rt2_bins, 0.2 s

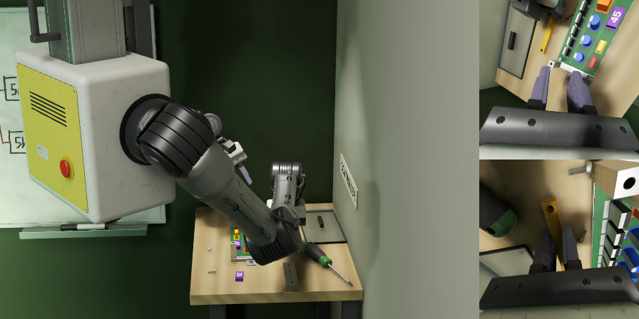R 523 43 20, 0 0 -100, -80 60 0, 13. L 507 201 128, 18 -59 -79, -82 34 -45, 27. Base. Camera -624 -1296 884, 56 75 -34, 80 -61 -2

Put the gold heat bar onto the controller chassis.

0 123 132 144 128 128 128 255 128 148 128 128 128 128 181 128 128 128
